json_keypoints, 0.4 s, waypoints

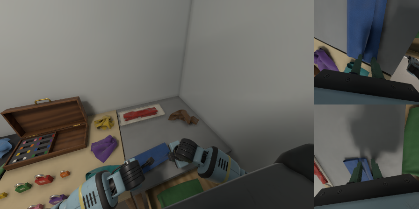R 389 -204 845, 41 4 -91, -91 -9 -41, 26. L 367 13 844, 42 5 -91, -90 -8 -43, 26. Base. Head -17 37. Camera 91 -26 1458, 76 -24 -60, -30 -96 0
{"right": {"points": [339.4, -209.3, 954.3, 409.2, -202.4, 854.3, 367.9, -206.4, 835.6]}, "left": {"points": [316.2, 7.3, 952.1, 346.4, 11.0, 833.8, 387.4, 14.6, 853.2]}, "base": [0.0, 0.0, 0.000], "head": [-0.300, 0.650]}

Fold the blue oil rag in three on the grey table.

{"right": {"points": [339.8, -209.3, 954.6, 407.8, -202.3, 853.4, 366.2, -206.3, 835.4]}, "left": {"points": [316.8, 6.7, 952.7, 344.8, 10.4, 833.9, 386.3, 14.0, 852.5]}}
